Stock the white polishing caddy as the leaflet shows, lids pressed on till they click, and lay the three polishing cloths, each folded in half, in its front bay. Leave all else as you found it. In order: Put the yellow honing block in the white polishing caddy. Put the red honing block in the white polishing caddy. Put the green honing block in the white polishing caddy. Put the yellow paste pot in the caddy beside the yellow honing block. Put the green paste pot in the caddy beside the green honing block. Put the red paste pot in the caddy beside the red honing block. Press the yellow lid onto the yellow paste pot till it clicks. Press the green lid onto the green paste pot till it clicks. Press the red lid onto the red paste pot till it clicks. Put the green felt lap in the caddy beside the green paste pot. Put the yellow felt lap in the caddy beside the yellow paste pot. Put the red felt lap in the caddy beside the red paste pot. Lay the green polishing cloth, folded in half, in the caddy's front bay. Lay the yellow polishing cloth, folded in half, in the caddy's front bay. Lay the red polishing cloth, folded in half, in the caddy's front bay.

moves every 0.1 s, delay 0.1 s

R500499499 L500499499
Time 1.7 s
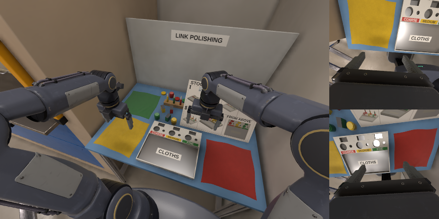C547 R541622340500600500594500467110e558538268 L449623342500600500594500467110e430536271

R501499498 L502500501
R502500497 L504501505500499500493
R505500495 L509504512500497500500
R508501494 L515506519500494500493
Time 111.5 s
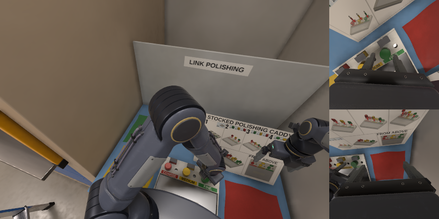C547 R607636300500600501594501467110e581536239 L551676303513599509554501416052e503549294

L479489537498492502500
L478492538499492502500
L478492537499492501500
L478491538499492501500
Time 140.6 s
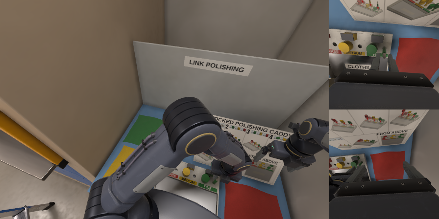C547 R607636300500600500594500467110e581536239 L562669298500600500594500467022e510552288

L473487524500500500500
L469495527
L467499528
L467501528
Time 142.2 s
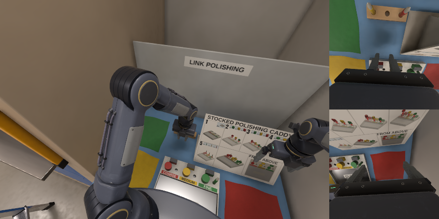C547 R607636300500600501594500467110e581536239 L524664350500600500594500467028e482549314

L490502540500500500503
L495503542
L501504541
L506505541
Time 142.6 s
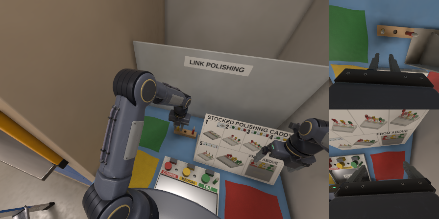C547 R607636300500600501594500467110e581536239 L520665365500600500594500467028e480556322

L507511532
L504521518
L502523507
L500517502
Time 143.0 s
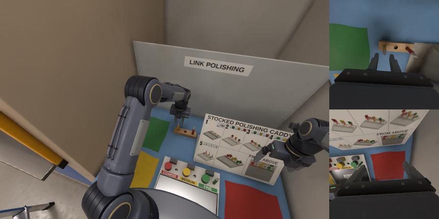C547 R607636300500600501594500467110e581536238 L523669380500600499594500467031e484566330

L499509500
L499503499
hold
hold
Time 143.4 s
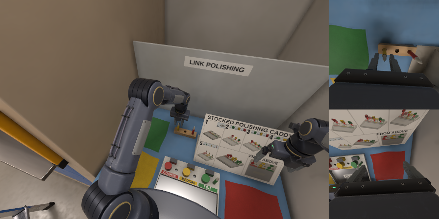C547 R607636300500600501594500467110e581536238 L523675381500600500594500467031e485569331

L500501499
L500504499
L499508499
L499511499
L499513499
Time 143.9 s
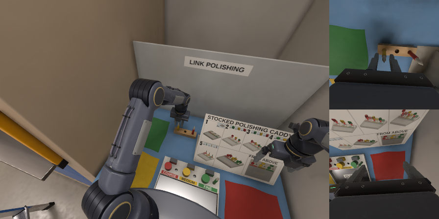C547 R607636300500600500594500467110e581536238 L523676381500600500594500467031e486570332

L500512499
L500509499
L500506499
hold
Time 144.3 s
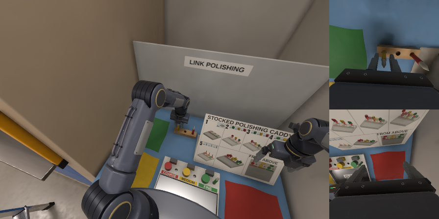C547 R607636300500600500594500467110e581536238 L523682381500600500594500467031e487572333

hold
hold
L499499499501500499469
hold
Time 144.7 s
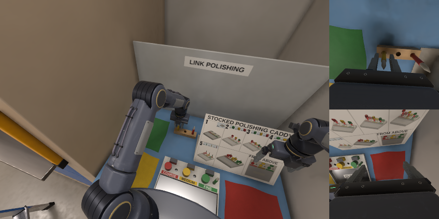C547 R607636300500600500594500467110e581536238 L523683381500600500594500467031e487573334

L499499499500500500500
L499500500
hold
hold
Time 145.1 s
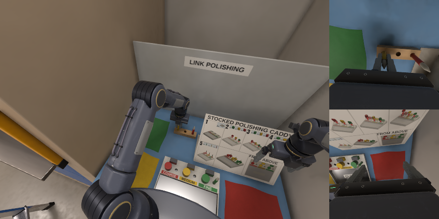C547 R607636300500600501594500467110e581536238 L523683381500600500594500467013e487573334

L499500499
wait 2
L499496499
L499490499
L499480499
L500472499
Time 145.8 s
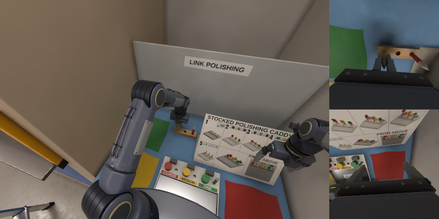C547 R607636300500600500594500467110e581536238 L523681381500600500594500467013e486572333

L500466495
L500465490
L499475477
L498488466
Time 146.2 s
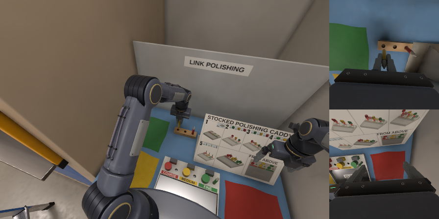C547 R607636300500600500594500467110e581536238 L523667378501600501594500467013e484564328

L499495460
L499498458
L499499458
L499499458e496486485
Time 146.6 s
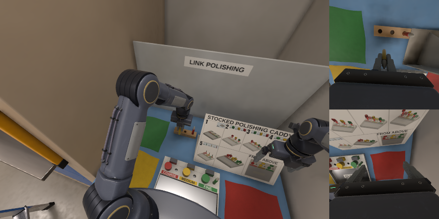C547 R607636300500600500594500467110e581536239 L523665362500600501594500467013e482555321

L500499459
L502499459
L504499459
L507499459
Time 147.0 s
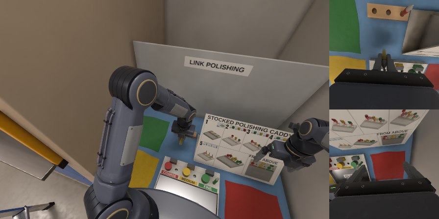C547 R607636300500600500594500467110e581536239 L524665345500600501594500467013e481549313

L509499460
L512499461
L514499461
L516499463
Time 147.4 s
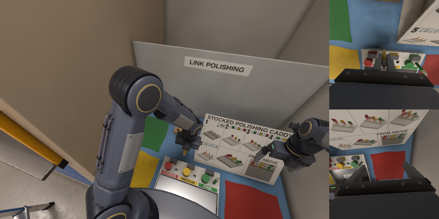C547 R607636300500600500594500467110e581536239 L528665329500600501594500467013e484545306

L518499463
L519500463
L518503465
L516508467
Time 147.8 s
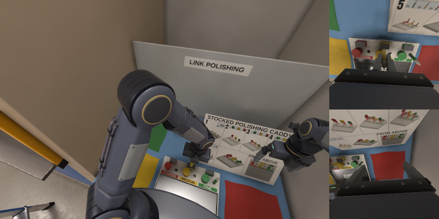C547 R607636300500600500594500467110e581536239 L535665314500600501594500467013e490544298

L510517478
L504523490
L500521498
L499513500
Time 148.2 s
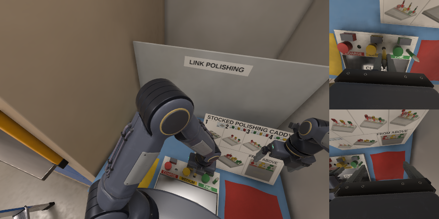C547 R607636300500600500594500467110e581536239 L539673306500600500594500467013e499547295

hold
L498501499
hold
hold
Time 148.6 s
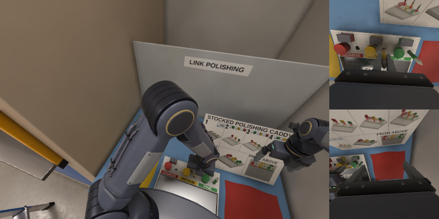C547 R607636300500600501594500467110e581536239 L539675306500600500594500467013e501549296

hold
L499501500
L498503500500499500500
L498504500
L498504499
L499505499
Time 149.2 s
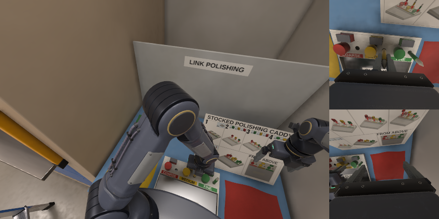C547 R607636300500600500594500467110e581536239 L539676306500600500595500468013e502549296

L499505500
L499506500
L499505500
L499505499
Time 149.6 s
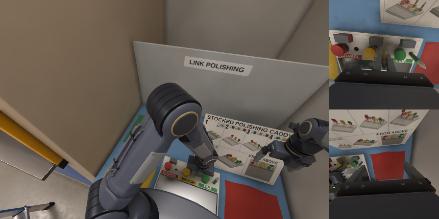C547 R607636300500600500594500467110e581536239 L539679306500600500595500468013e504551296

L499505499
L498506499
L499505500
hold
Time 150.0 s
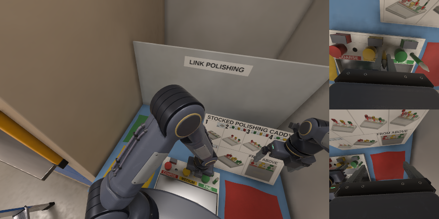C547 R607636300500600501594500467110e581536239 L539681306500600500595500468013e506552297

L499499500
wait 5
L499500499500500500510
L499500499500500499509
hold
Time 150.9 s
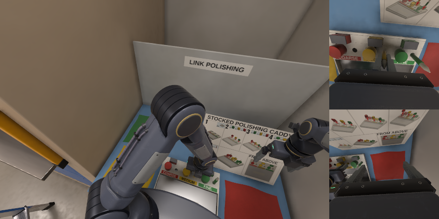C547 R607636300500600500594500467110e581536239 L539681306500600500595500468013e506552297

hold
hold
hold
L499498500
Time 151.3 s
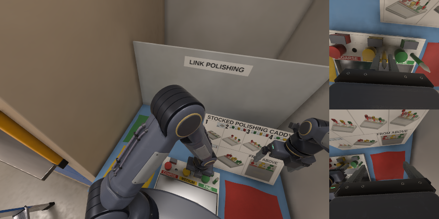C547 R607636300500600500594500467110e581536239 L539682306501600500595499468023e506552297

L499495500
L499490500
L498480499
L499471499
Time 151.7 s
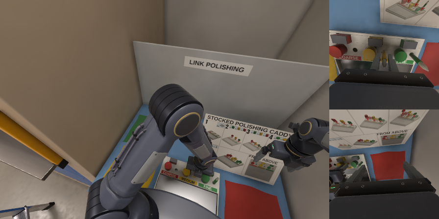C547 R607636300500600500594500467110e581536239 L539680306501600500595499468022e504551297

L498463499500500500503
L498462501500501500500
L495468508501506500500
L492481515502511499504
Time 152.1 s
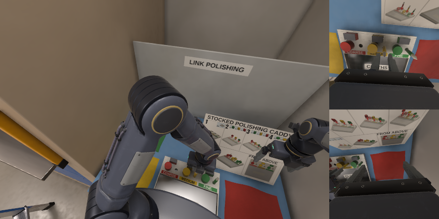C547 R607636300500600500594501467110e581536239 L539668306501600500595499467022e494544294

L489492520502514498500
L487498523503516497500
L486500524503518497500
L486500524503518498500
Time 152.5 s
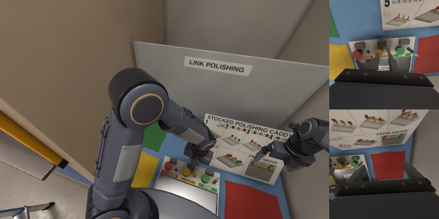C547 R607636300500600500594500467110e581536239 L535661314504600503587498450026e486542297

L487500524503517498500
L487500524504517497503
L488500524504517497500
L489499525503518497500
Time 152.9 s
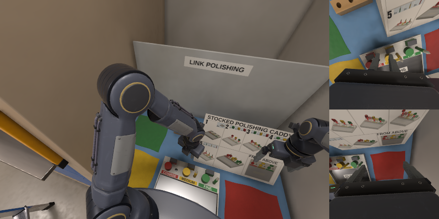C547 R607636300500600501594500467110e581536239 L530661325509599506571498430026e479542303

L491499525503517498500
L492500524503517497500
L495500524503518497500
L497499524502517497500
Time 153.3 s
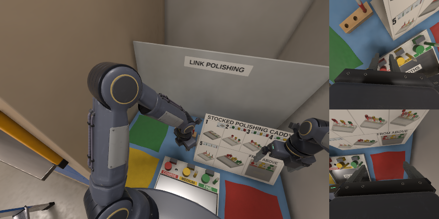C547 R607636300500600501594500467110e581536239 L526661335514599507550499414029e471544310

L498499525501517496500
L500499525501517496500
L502500525501518496500
L504499524501518496500
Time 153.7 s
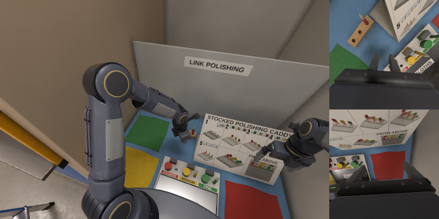C547 R607636300500600501594500467110e581536239 L526661346521598504527498404029e464549318

L504499523500517496500
L505499524500517496500
L506500524501517496500
L506499524501518496500
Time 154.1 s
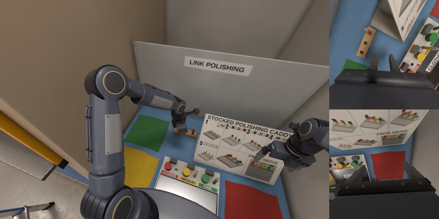C547 R607636300500600501594500467110e581536239 L528661356526596498502498400029e459556327

L506499521501518496500
L507501519501517496500
L513503520500514497500
L519507522500511497500
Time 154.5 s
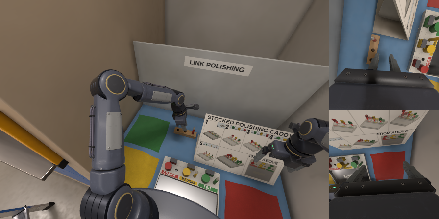C547 R607636300500600501594500467110e581536238 L531661364530595493480499402029e457565334

L526514519500508498500
L528520513500505498500
L523525505500503499500
L515527499
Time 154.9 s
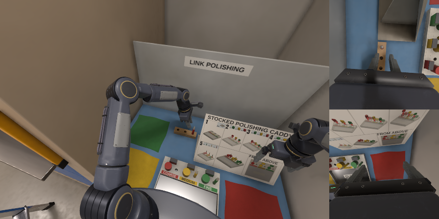C547 R607636300500600500594500467110e581536238 L541667373532594487464499407029e464576341

L508522497
L504513497
L501505499
hold
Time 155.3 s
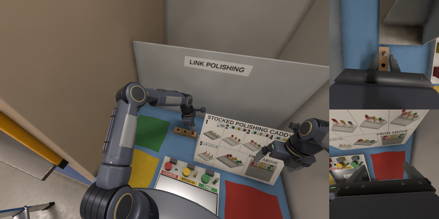C547 R607636300500600500594500467110e581536238 L546676373532594487463500407029e469583343

hold
L499499499
hold
L500501499
L501503499
L502506498
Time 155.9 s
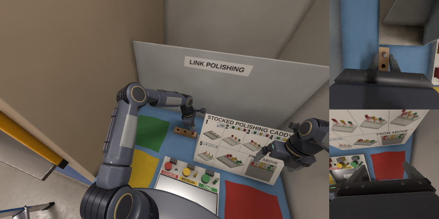C547 R607636300500600500594500467110e581536238 L546677373532594487463500407029e469583344

L503509497
L503511497
L503511497
L502507498501499500500
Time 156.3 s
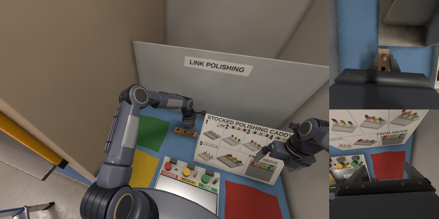C547 R607636300500600500594500467110e581536238 L547681372532594487463500407029e471585344

L502504499
hold
hold
hold
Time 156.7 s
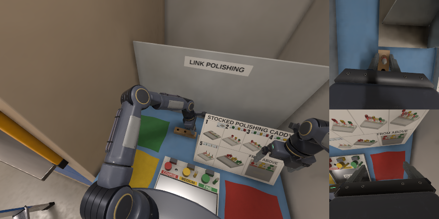C547 R607636300500600500594500467110e581536238 L548683372532594488464500407029e472586345

L499499499500500500471
hold
hold
hold
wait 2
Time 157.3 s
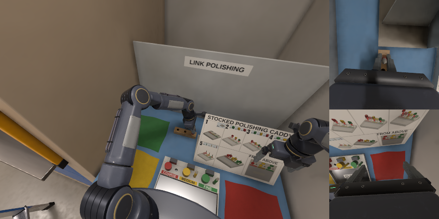C547 R607636300500600500594500467110e581536238 L548683372532594488464500407013e472586345

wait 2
L499496499
L499490499
L499481499
L498475498
L492472494
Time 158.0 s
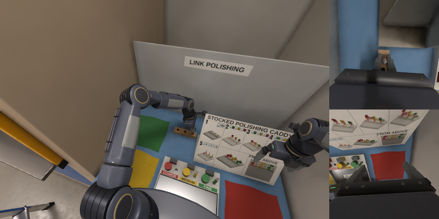C547 R607636300500600500594500467110e581536238 L548679372532594488464500407013e471584344

L484474489
L476480483
L472486479
L471490475
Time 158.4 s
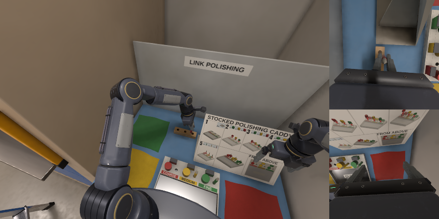C547 R607636300500600500594500467110e581536238 L544670369532594488464501407013e465575340

L473492472
L478494468499503501500
L481496465499505501500
L485497464500505500500
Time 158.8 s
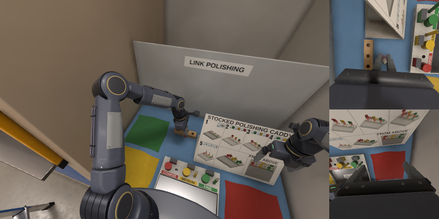C547 R607636300500600500594500467110e581536239 L532666357532594488463500407013e455566335

L486498462500505500500
L488498462500505500500
L488499462499505500500
L488499462499505500500
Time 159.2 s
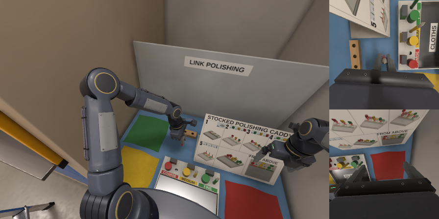C547 R607636300500600500594500467110e581536239 L526665342531594486456500410013e451560330

L488499462500505500500
L488499461500505500500
L488500462500505500500
L488503464500505500500
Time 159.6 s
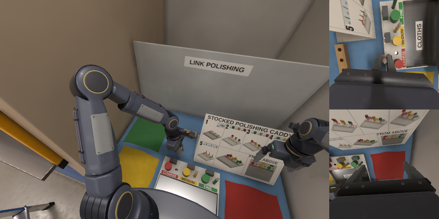C547 R607636300500600500594500467110e581536239 L521665326530594483450500413013e449555324

L489508467500504500500
L493516478
L497523490499501500500
L499520498
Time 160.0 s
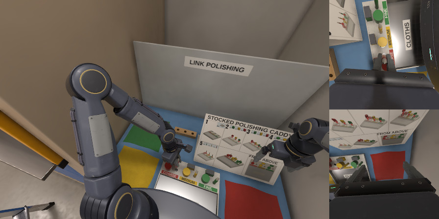C547 R607636300500600500594500467110e581536239 L517667315529594482446500416013e450553323

L499513500
L499505499
hold
hold
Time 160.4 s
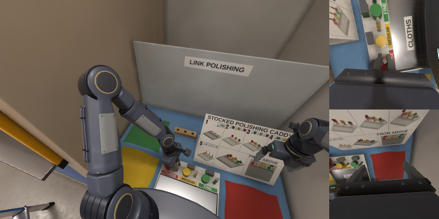C547 R607636300500600500594500467110e581536239 L517675314529594481445499416013e454556326

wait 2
L500501500
L500502500501500499500
L500504500
L499504499
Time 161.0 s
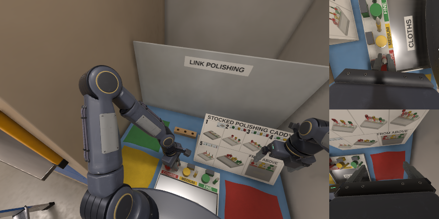C547 R607636300500600500594500467110e581536239 L517675314529594481445500416013e455556327

L499505499
L499504499
L499504499
L500505499
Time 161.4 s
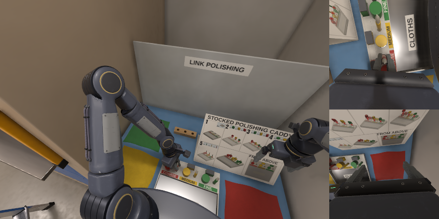C547 R607636300500600500594500467110e581536239 L517677314529594482445501416013e456557328

L500505500
L500504500
L499504499
L499505499
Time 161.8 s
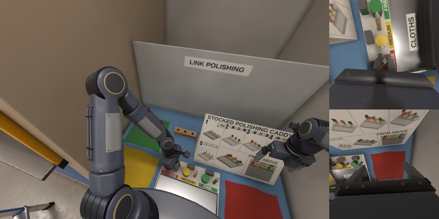C547 R607636300500600500594500467110e581536239 L517680314529594482445501416013e458558329

L499505499
L500504499
L500502499
L499499499
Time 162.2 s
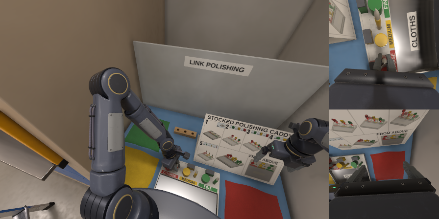C547 R607636300500600500594500467110e581536239 L517682314529594482445501416013e459559330

hold
hold
L500500499
hold
hold
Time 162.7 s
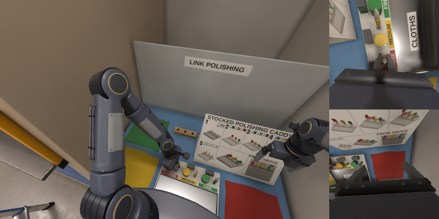C547 R607636300500600500594500467110e581536239 L517682314529594482445501416013e459559330

L499500500500500500510
L499500500500500500509
hold
hold
L500499499
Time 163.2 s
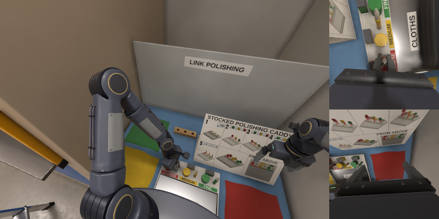C547 R607636300500600500594500467110e581536239 L517682314529594481445500416021e459560330

L500499499
hold
R497499500500499500500 L499496499
R493500501500498500500 L498490500500499500500
